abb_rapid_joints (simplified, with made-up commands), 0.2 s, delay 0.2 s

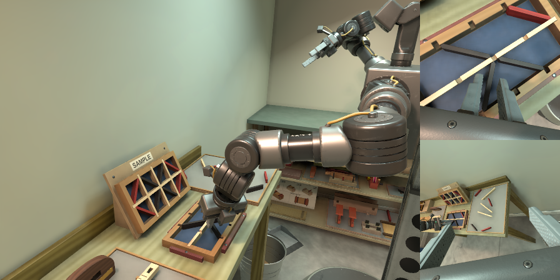R joints 127 43 -59 143 -74 11 14, 392 -108 452, 56 60 -58, 42 -80 -42, 110. L joints 103 97 -115 92 -56 17 -128, 388 632 40, 39 -28 -88, -58 -81 0, 22. Torso joints 727. Camera 32 1214 509, 52 -79 -32, -83 -55 2
T_ROB_R: MoveAbsJ [127.1,42.7,-59.0,142.8,-73.6,10.5,14.0], v10, fine, tool0;
T_ROB_R: g_MoveTo 110.0;
T_ROB_L: MoveAbsJ [102.7,97.3,-114.7,91.7,-55.6,16.7,-128.0], v10, fine, tool0;
T_ROB_L: g_MoveTo 22.2;
Set_torso [726.5];

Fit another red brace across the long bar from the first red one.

T_ROB_R: MoveAbsJ [127.0,42.7,-59.0,142.8,-73.6,10.5,13.9], v10, fine, tool0;
T_ROB_L: MoveAbsJ [103.1,97.8,-109.8,101.9,-60.1,12.8,-122.3], v300, fine, tool0;
